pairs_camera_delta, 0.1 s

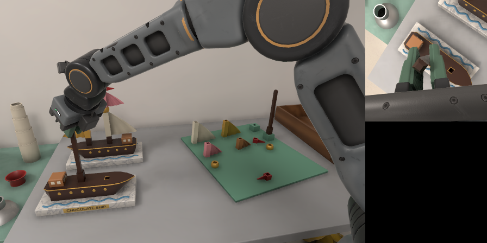R -261 12 572, -52 54 66, 59 -33 73, 13. Base. Camera 1240, 0 -91 -41

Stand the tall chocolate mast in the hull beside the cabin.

position x=+0 y=+0 z=+0 rotation rx=+0.0 ry=+0.0 rz=-0.1 grip=+14 | base forward=+0 left=+0 turn_left=+0.0
